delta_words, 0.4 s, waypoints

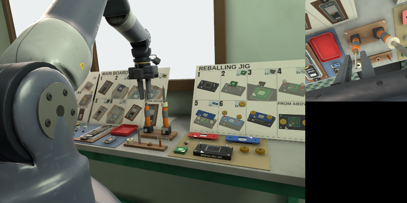R -41 147 823, 0 100 -1, 89 0 -45, 20. Base. Camera 313, -2 20 98, 100 8 0

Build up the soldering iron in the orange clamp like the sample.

R left 6 up 1 near 20 tipaway 0 B500500500
